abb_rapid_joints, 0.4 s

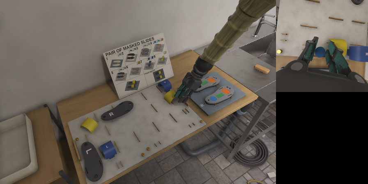R joints 158 34 -42 120 41 -30 -131, 505 -584 81, 33 31 -89, 68 -73 0, 34. Torso joints 651. Base. Camera 392 133 853, 33 -62 -71, -91 -41 -7
MoveAbsJ [158.5,34.0,-41.6,119.9,40.6,-29.5,-131.1], vmax, fine, tool0;
g_MoveTo 34.0;
Set_torso [650.8];
Set_base [0.0,0.0,0.0];

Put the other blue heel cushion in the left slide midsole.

MoveAbsJ [160.2,33.2,-49.3,114.2,36.3,-39.3,-132.2], vmax, fine, tool0;
g_MoveTo 31.3;
Set_base [0.0,0.1,0.0];
